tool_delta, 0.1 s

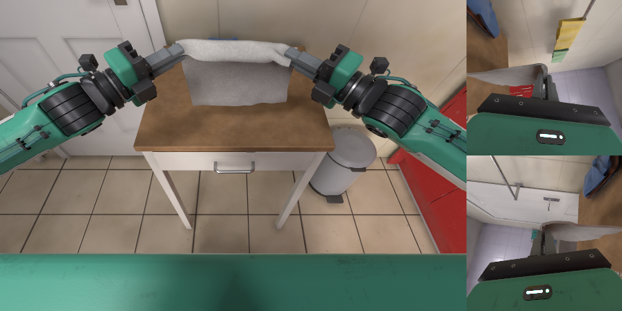R 116 267 416, -75 -8 65, 12 96 26, 5. L -110 259 414, 76 -9 64, 11 -96 -27, 6. Base. Head 0 56. Camera 1288, 0 83 56, 100 0 0

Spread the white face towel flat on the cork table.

R496498496505497482499 L495502496496497518502 B500500500 E500500
